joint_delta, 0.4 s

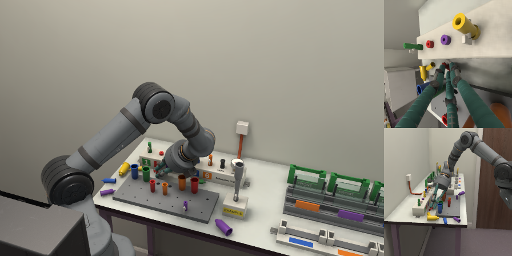R joints -43 81 51 95 32 68 52, 579 37 842, 29 61 -74, 62 -71 -34, 15. Torso joints 701. Base. Camera -390 -394 1641, 82 27 -50, 32 -95 2

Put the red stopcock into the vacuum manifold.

R523472448483436568421485
